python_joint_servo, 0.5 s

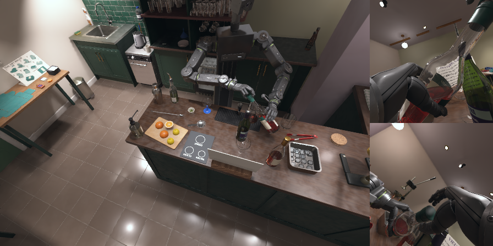R joints 66 37 -73 107 2 -21 68, 597 26 319, 57 55 -61, 42 44 79, 50, tips 13 7 104, 20 70 105, 5 71 105, -8 34 56, -17 33 50. L joints 47 35 -54 79 6 -5 76, 701 120 207, 55 -60 -59, -73 0 -68, 70, tips 14 5 104, 18 -83 106, 3 -74 107, -12 -74 104, -23 -79 90. Torso joints 924. Base. Camera 1430 -316 1141, -61 -8 -79, 0 99 -10
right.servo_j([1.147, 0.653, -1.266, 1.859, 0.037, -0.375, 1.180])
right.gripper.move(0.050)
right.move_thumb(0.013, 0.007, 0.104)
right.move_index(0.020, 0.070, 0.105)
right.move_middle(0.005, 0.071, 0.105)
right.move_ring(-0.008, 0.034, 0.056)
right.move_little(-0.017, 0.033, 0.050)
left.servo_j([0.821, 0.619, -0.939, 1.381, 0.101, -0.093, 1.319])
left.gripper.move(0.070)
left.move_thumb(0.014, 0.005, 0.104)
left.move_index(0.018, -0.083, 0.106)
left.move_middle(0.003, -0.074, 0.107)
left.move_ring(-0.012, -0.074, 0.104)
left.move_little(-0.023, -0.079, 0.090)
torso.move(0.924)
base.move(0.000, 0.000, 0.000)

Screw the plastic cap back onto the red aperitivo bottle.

right.servo_j([1.187, 0.748, -1.268, 1.978, 0.097, -0.411, 1.182])
right.gripper.move(0.051)
right.move_thumb(0.012, 0.007, 0.104)
right.move_middle(0.005, 0.070, 0.105)
left.servo_j([0.822, 0.614, -0.938, 1.366, 0.103, -0.092, 1.320])
left.gripper.move(0.055)
left.move_thumb(0.017, -0.053, 0.094)
left.move_index(0.017, -0.056, 0.107)
left.move_middle(0.004, -0.056, 0.103)
left.move_ring(-0.012, -0.070, 0.104)
